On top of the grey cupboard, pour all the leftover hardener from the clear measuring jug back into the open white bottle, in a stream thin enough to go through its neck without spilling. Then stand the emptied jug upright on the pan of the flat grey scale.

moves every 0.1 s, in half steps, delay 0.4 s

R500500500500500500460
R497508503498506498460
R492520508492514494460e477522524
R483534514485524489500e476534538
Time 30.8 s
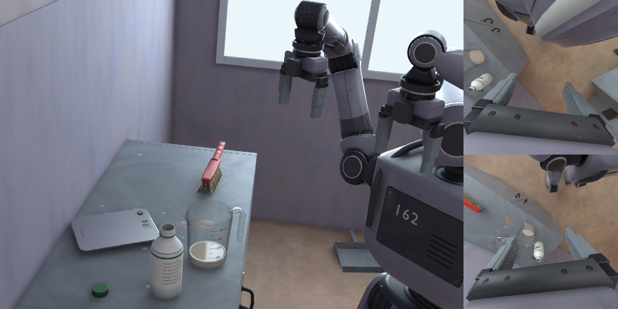C524 R545615570499600500564501423094e578595625 L590612503499600500565501424094e651587480

R473548518478534486500e484540549
R470560523475542481500e488550556
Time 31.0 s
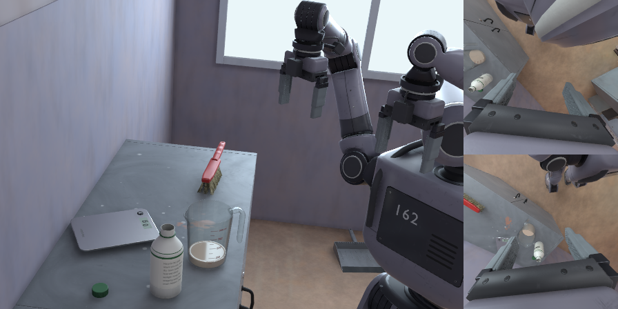C524 R545615570499600500564501423094e578595625 L590612503499600500565501424094e651587480

R467566526474546477500e485562559
R463572527475550473460e484570557
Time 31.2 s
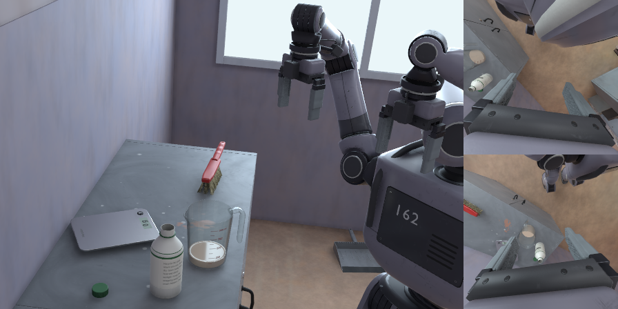C524 R544618571502600497559496419094e576596627 L590612503499600501565501424094e651587480

R461572527477550470475e487572552
R463570529478548468500e492570547
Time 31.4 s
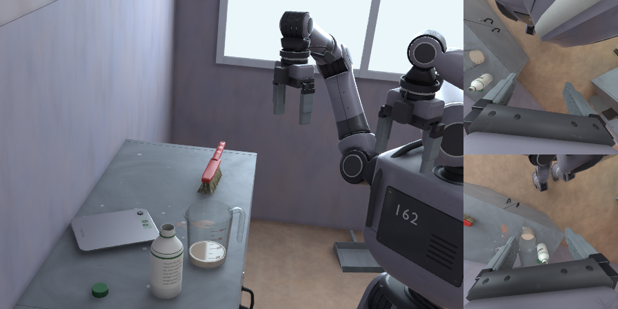C524 R541624573507599487547486413089e574601632 L590612503499600501565501424094e651587480

R463568529478546466500e499562539
R461570529479544462500e503550530
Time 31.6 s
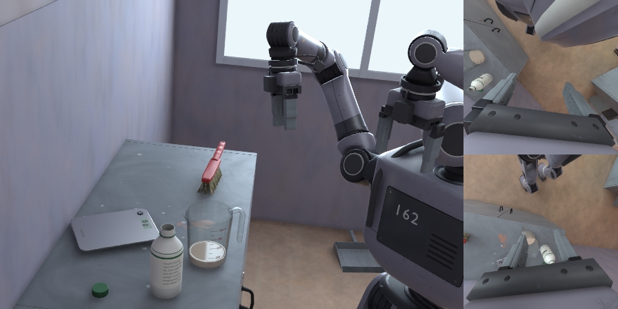C524 R539629575511597479534476409054e573607638 L590612503499600501565501424094e651587480

R461570529483542459500e505536521
R461568529484542456500e503526514
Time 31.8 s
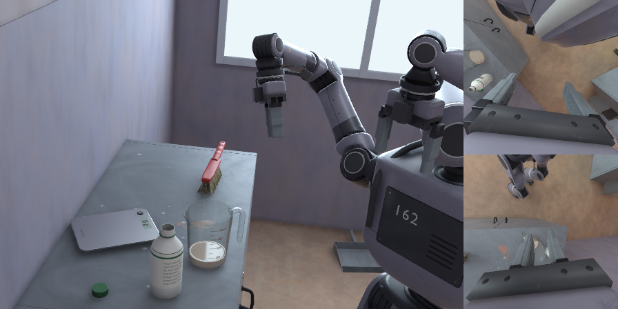C524 R534639579518592465508463407029e571615644 L590612503500600501565501424094e651587480

R461568529484540455500e495520507
R462568531485536452500
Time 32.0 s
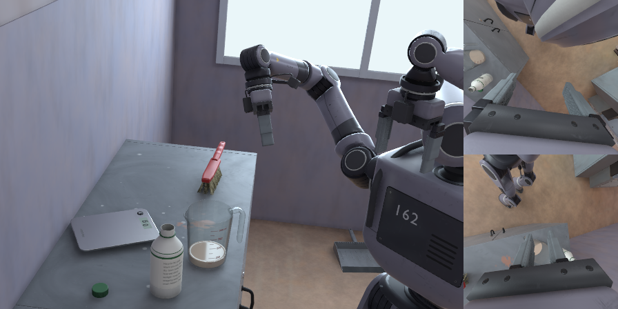C524 R530646582523586454488456411029e571622649 L590612503499600501565501424094e651587480

R462568531487534450500
R460568532488532447500
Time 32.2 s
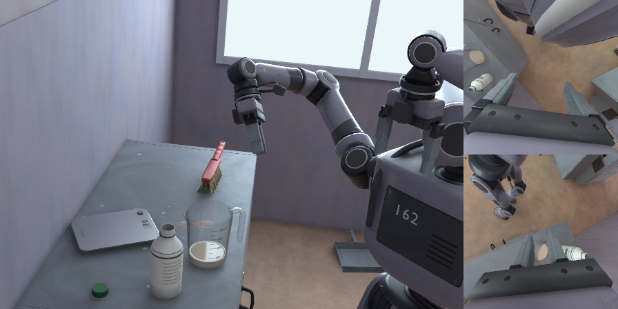C524 R526654585528578445467454418029e571626651 L590612503500600501565501424094e651587480

R460566532488528447500
R463564529490524449500
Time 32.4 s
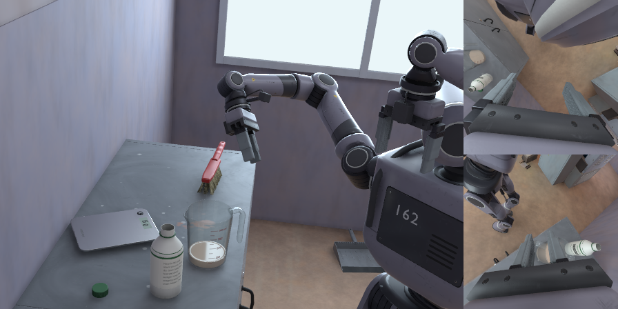C524 R522661588533569435448456427029e571628652 L590612503499600501565501424094e651587480

R465562528490520449500
R470550523492516457500
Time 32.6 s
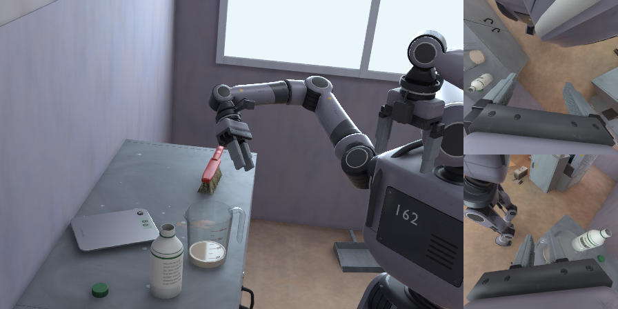C524 R518668591536559428432464436029e568631652 L590612503499600501565501424094e651587480

R477538517494510466500
R488522511498506480500
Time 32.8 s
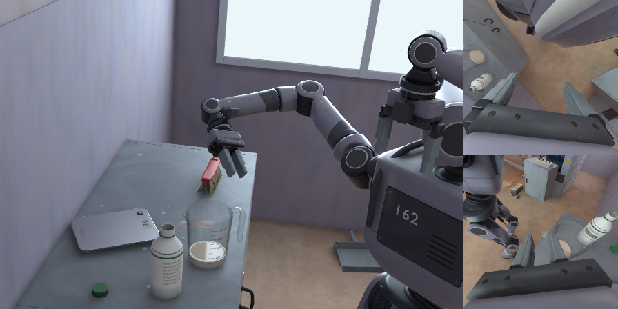C524 R514675595539548422420476445029e564634651 L590612503499600501565501424094e651587480

hold
hold
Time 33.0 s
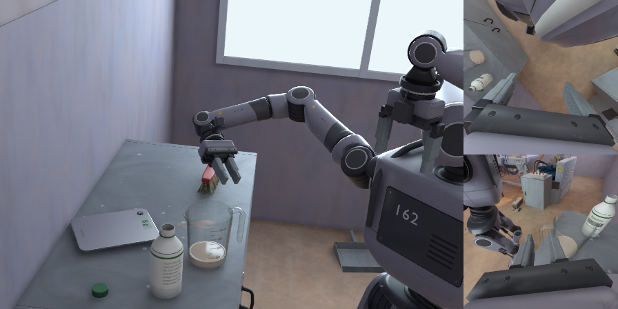C524 R510682598542538417413490451029e558639650 L590612503499600500565501424094e651587480

hold
hold
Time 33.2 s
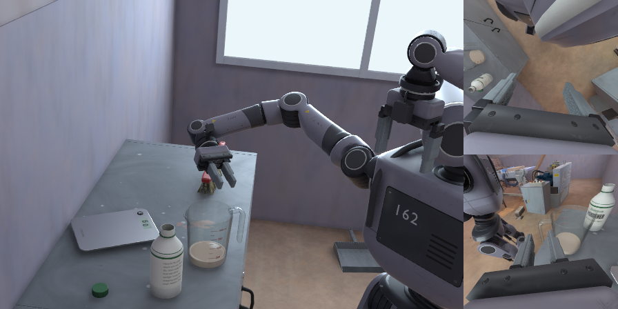C524 R508685599543532415411499454029e554643648 L590612503499600500565501424094e651587480

R507516486
R518532469500498500500
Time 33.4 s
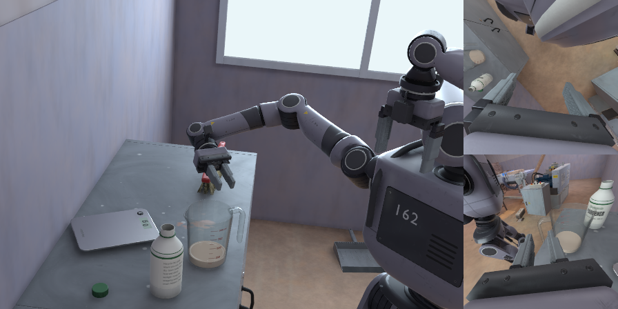C524 R508686600543531415411500455029e553644648 L590612503499600500565501424094e651587480

R528546453
R534554443500498500500
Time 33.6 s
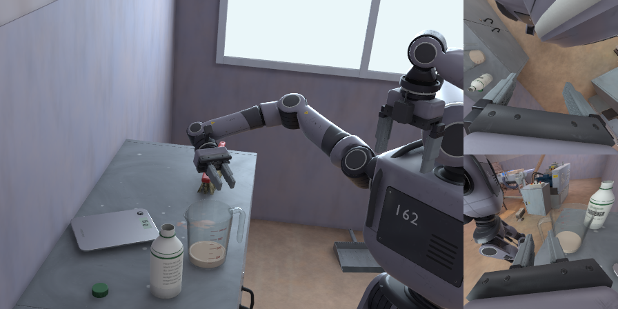C524 R508686600543531415411500455029e553644648 L590612503499600500565501424094e651587480

R539552436
R538542432
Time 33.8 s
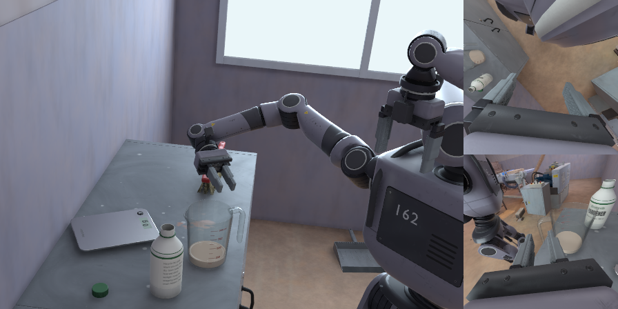C524 R509688598543531415411500455029e553644648 L590612503499600500565501424094e651587480

R535530437
R528518444
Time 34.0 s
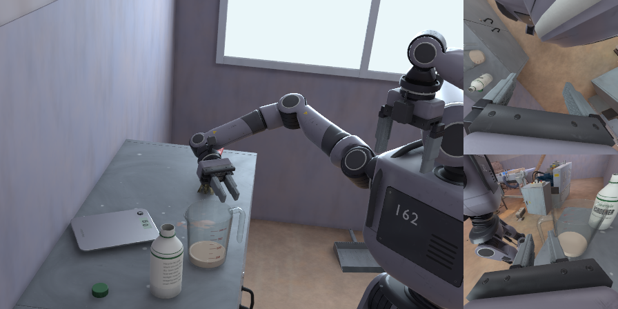C524 R513693592544531416411500454029e553644648 L590612503500600500565501424094e651587480

R522510460
R514506472
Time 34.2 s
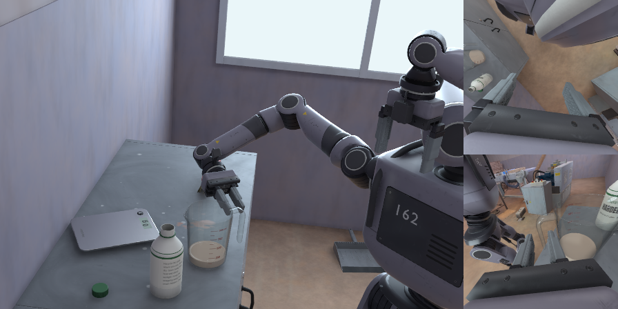C524 R517698585544531416411500453029e553644648 L590612503500600500565501424094e651587480

R507502486
hold
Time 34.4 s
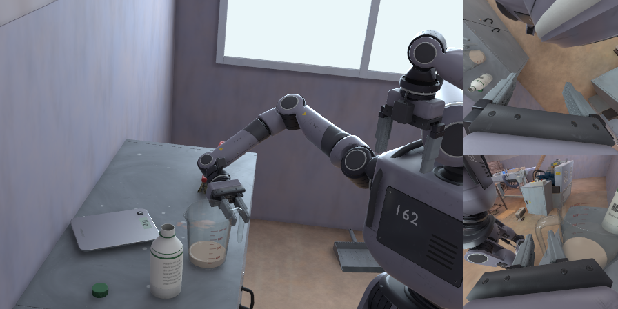C524 R521701578544531416412500453029e553645648 L590612503500600500565501424094e651587480

hold
hold
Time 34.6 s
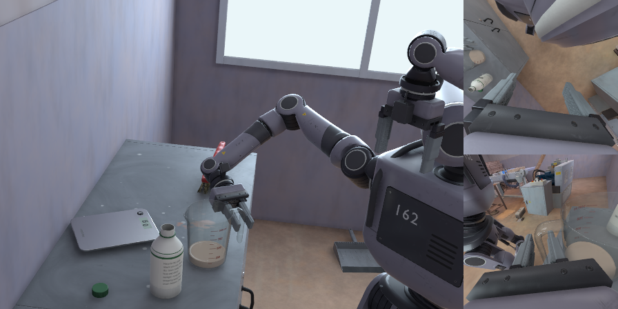C524 R523702575544531416412500453029e553645648 L590612503500600500565501424094e651587480

hold
R500500500500498500471
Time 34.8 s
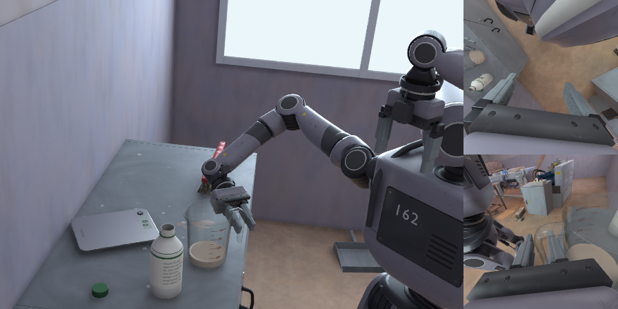C524 R523702573544531416412500453029e552645648 L590612503500600500565501424094e651587480

hold
hold
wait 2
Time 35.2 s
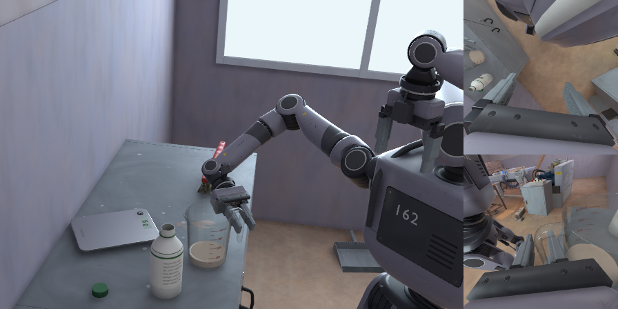C524 R523702573544531416411500454029e553645648 L590612503500600500565501424094e651587480

hold
hold
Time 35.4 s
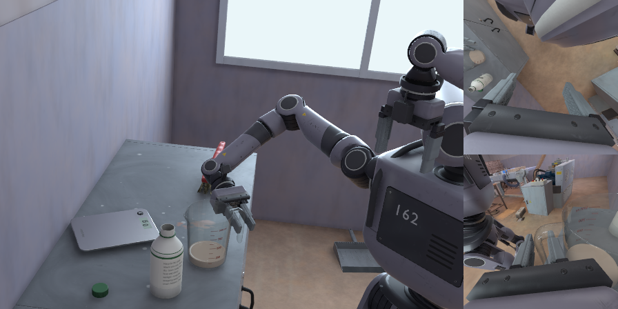C524 R523702573545531416412500453029e552645648 L590612503499600500565501424094e651587480

R500494500
R500482500
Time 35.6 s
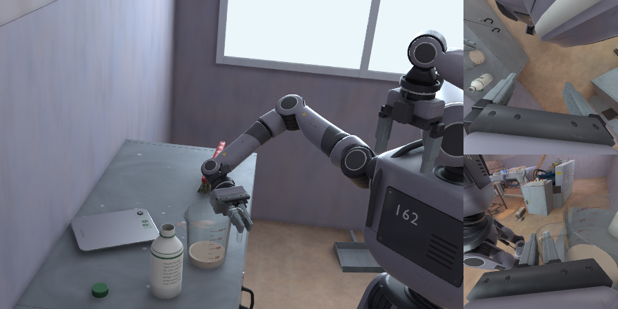C524 R523702573545531416412499453014e552645648 L590612503499600500565501424094e651587480

R500462500
R500444500
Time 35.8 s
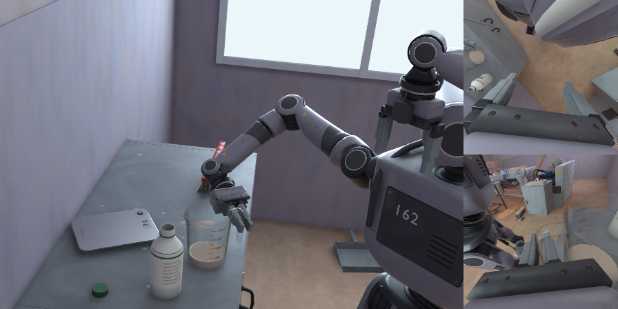C524 R523702573545531416412499453014e552645648 L590612503499600500565501424094e651587480

R500434500
R500438500
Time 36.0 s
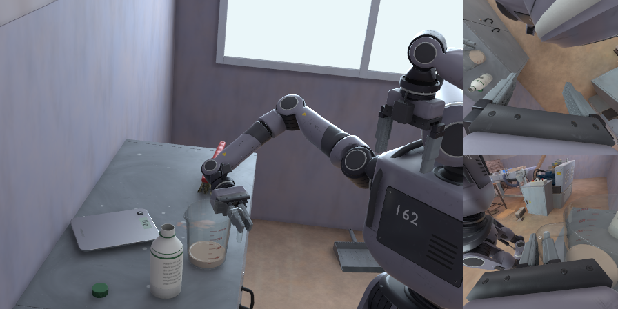C524 R523702573545531416412499453014e552645648 L590612503499600500565501424094e651587480

R500452500
R500470500
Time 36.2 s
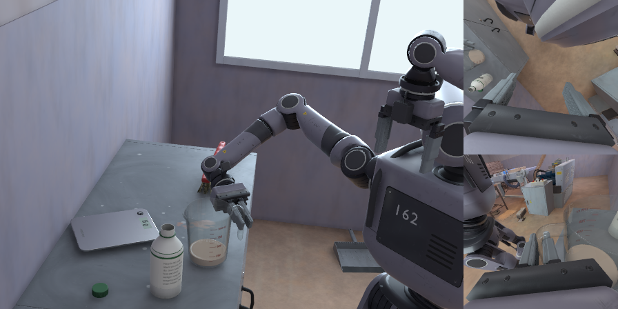C524 R523700573545531416412501453014e553644648 L590612503500600500565501424094e651587480

R500486500
R500494500
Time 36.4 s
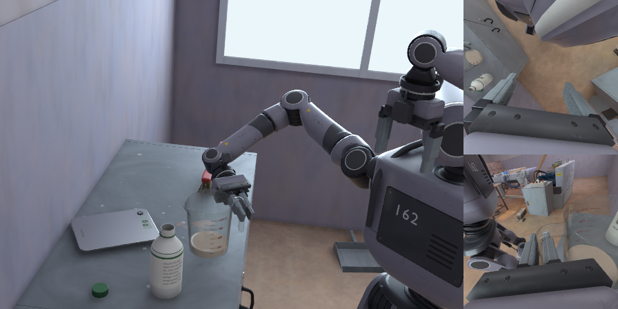C524 R523693573545531416412501453014e556641649 L590612503500600500565501424094e651587480

hold
hold
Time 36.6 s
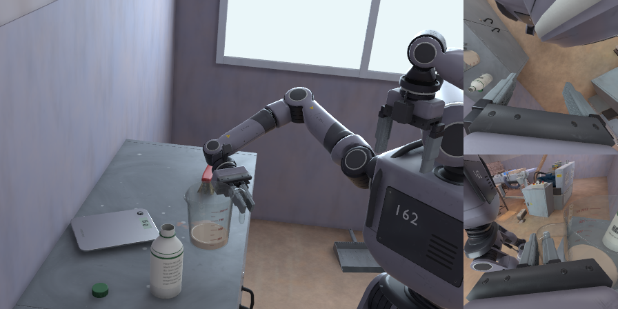C524 R523686573545531416412501453014e557639649 L590612503500600500565501424094e651587480

R503492487502508498500
R507484470503516493500
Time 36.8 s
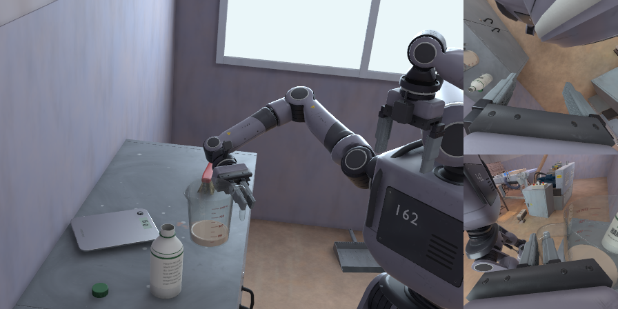C524 R523685573545531416412501453014e558639650 L590612503500600500565501424094e651587480

R512476452504524491500
R511474440505528487500
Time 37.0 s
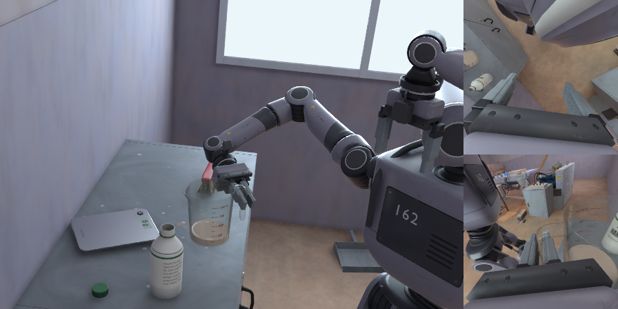C524 R523684573545531416412501453014e558639650 L590612503500600500565501424094e651587480

R507470433506530482500
R505468429504532481500
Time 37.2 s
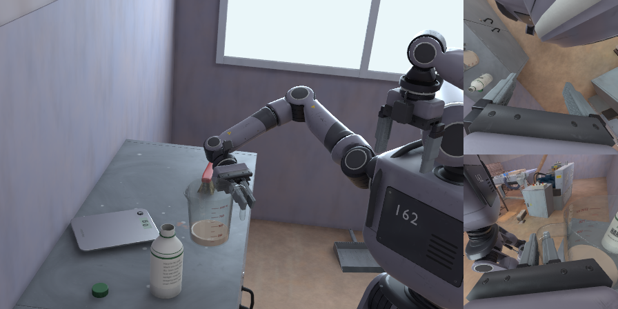C524 R523684572544531416411502455014e558638650 L590612503500600500565501424094e651587480

R500466428504534481500
R496466427502534481500
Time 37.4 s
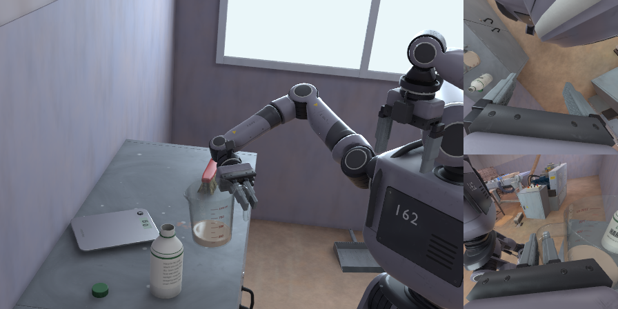C524 R524683569540531414409505460014e561636650 L590612503500600500565501424094e651587480

R492466428500534482500
R488468427499534480500
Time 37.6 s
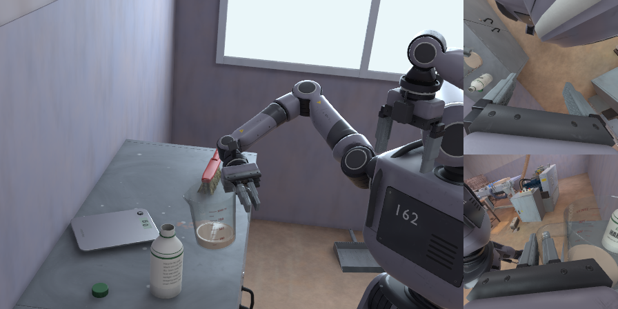C524 R525679560530531410405513473014e562634650 L590612503500600500565501424094e651587480

R482468428499532480500
R479468427498532482500
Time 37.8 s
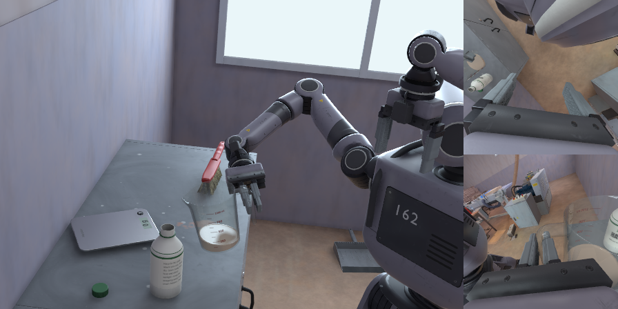C524 R526676553521531407403521485014e563632650 L590612503500600500565501424094e651587480

R473466428496534482500
R470466433496534480500
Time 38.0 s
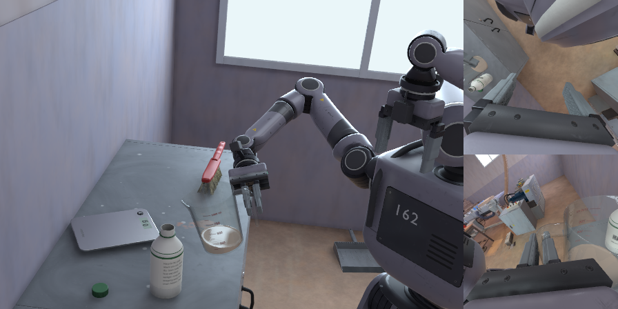C524 R525672545511530405404528497014e562632650 L590612503500600500565501424094e651587480

R467468434494534481500
R463468437492534483500
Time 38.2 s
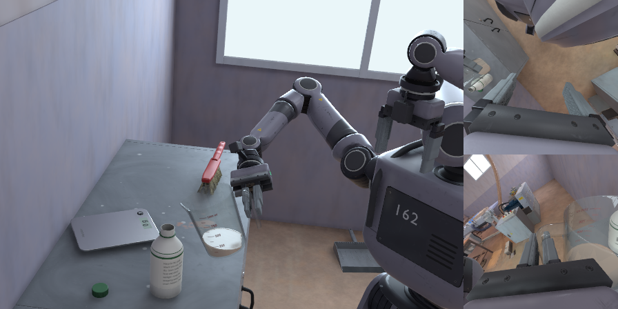C524 R523669537502530404407535509014e559631648 L590612503500600500565501424094e651587480

R458468440492534483500
R455468445492534483500
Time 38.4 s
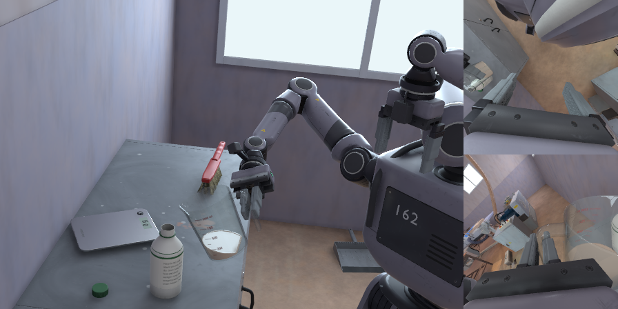C524 R521665530493529404411542519014e555631645 L590612503500600500565501424094e651587480

R453468447490532484500
R450466450488534484500e464484440
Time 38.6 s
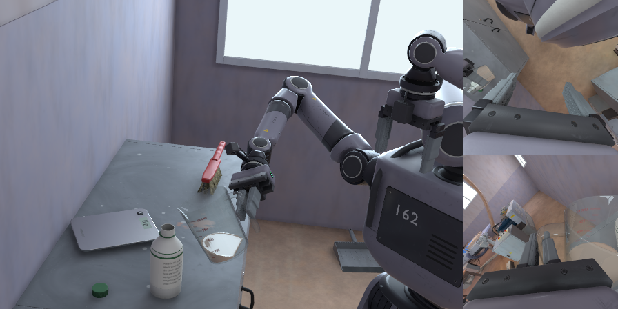C524 R517662523483528405418549529014e550629640 L590612503499600500565501424094e651587480

R447468455486534485500e468484440
R446468459486534485500e474480438
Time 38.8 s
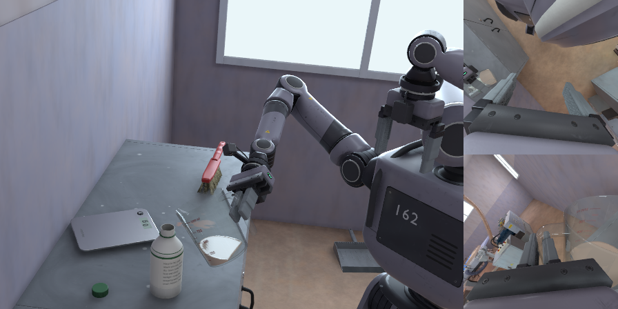C524 R513659516473526407425555537014e546626635 L590612503500600500565501424094e651587480

R445468463485534487500e480478437
R445470467485534487500e484478438
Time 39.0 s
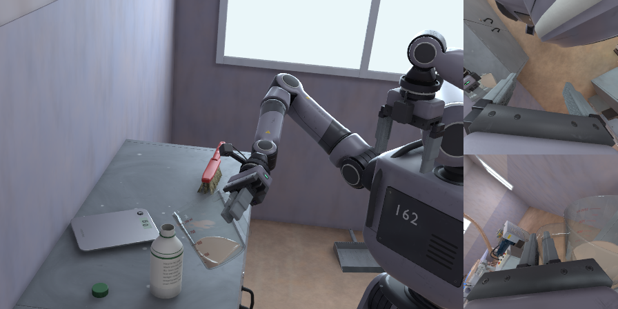C524 R508656511464525410434561543014e542624629 L590612503499600500565501424094e651587480

R447472473485532489500e487482443
R450474478486530491500e490484449
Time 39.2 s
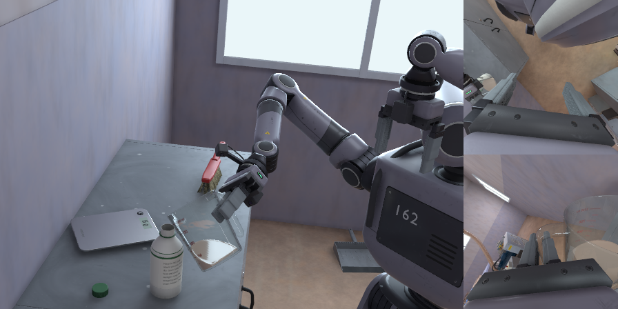C524 R504654507457524413441566547014e538622622 L590612503500600500565501424094e651587480

R460480485488524492500e495488458
R471484490490518494500e497490470
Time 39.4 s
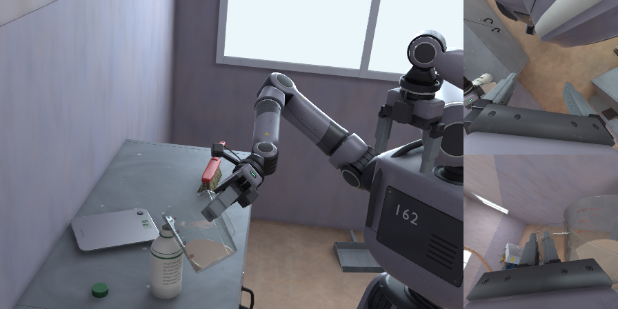C524 R497650502446522419453573551014e536620616 L590612503499600500565501424094e651587480

R485490497495510497500e498494484
R496496501e501498496
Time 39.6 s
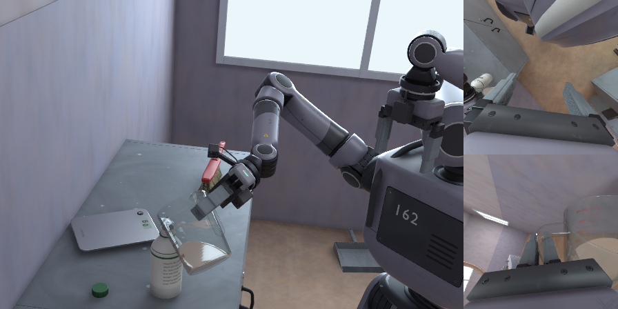C524 R491647499437520425463577551014e534618610 L590612503499600500565501424094e651587480

hold
hold
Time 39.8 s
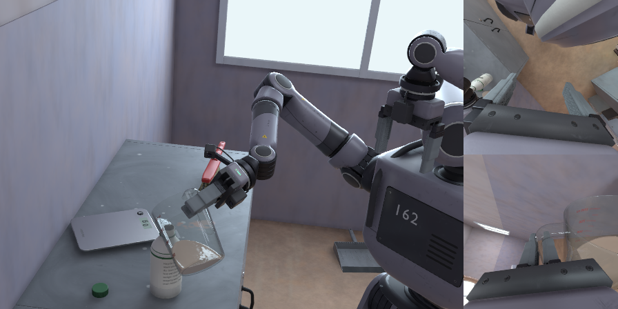C524 R487645497431519430470581551014e534617605 L590612503499600500565501424094e651587480

hold
hold
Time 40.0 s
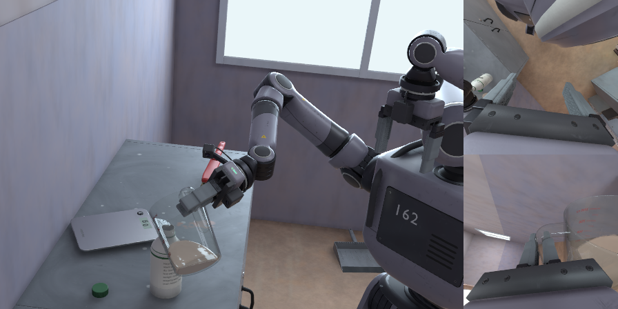C524 R485644496429518432474583550014e533616603 L590612503500600500565501424094e651587480

hold
hold
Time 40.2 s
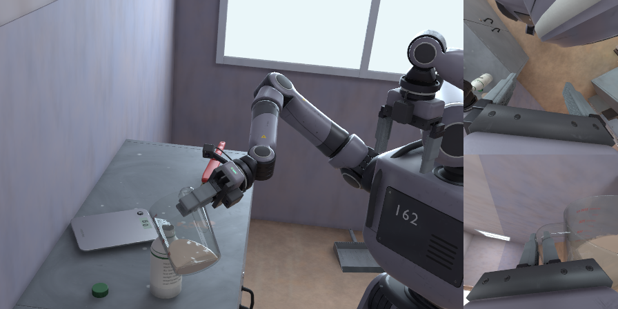C524 R485644496428518432474582550014e534617603 L590612503499600500565501424094e651587480

hold
hold
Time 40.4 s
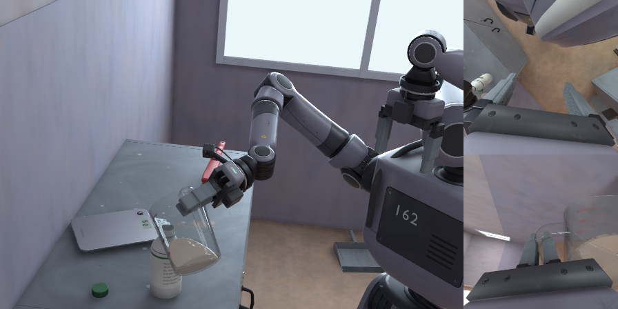C524 R485644496429518432473582550014e534616603 L590612503500600500565501424094e651587480

R500498500
hold
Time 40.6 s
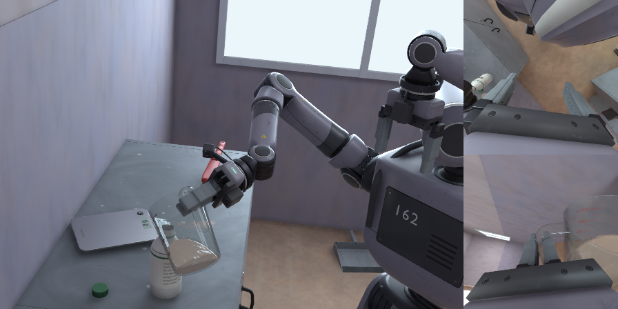C524 R485644496429518432473582550014e534616603 L590612503500600500565501424094e651587480

R500498500502500500500
hold
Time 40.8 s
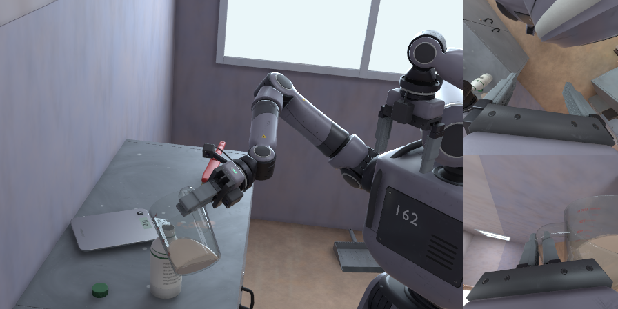C524 R485644496429518432473582550014e534616603 L590612503500600500565501424094e651587480

R500498502500500500500
R499498504498500498500
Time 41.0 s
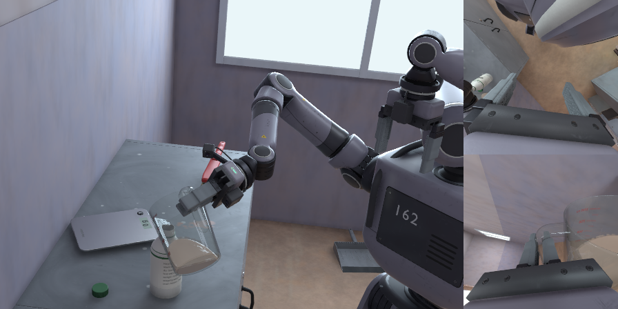C524 R485644496429518432473582550014e534616603 L590612503500600500565501424094e651587480

R498496509493500495500
R495494515490500494500
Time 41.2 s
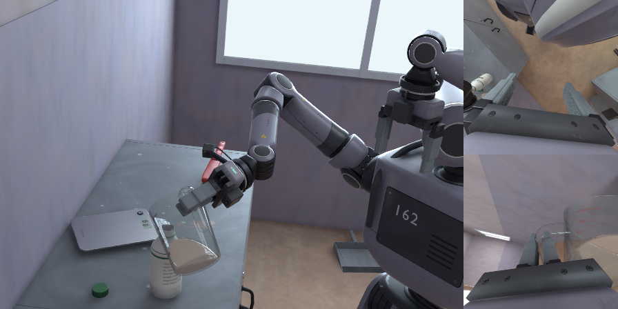C524 R485644496429518432474582550014e534616603 L590612503500600500565501424094e651587480

R494494520490500494500
R492492520488500494500
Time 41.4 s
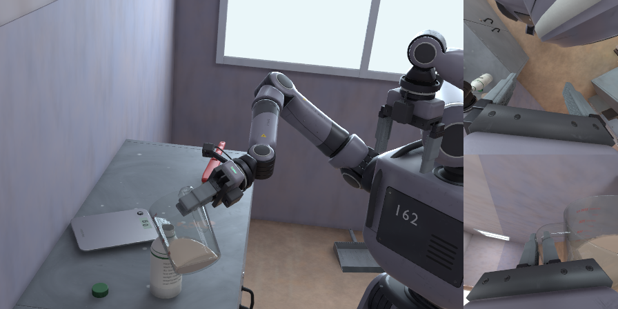C524 R485644497429518432474582550014e534616603 L590612503500600500565501424094e651587480

R494492520488500494500
R494494520488500494500
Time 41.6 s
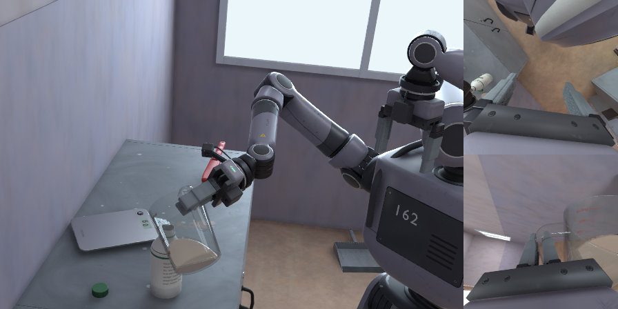C524 R484643497429518432475584548014e534617604 L590612503500600500565501424094e651587480

R494494518488500494500
R495496513491500496500
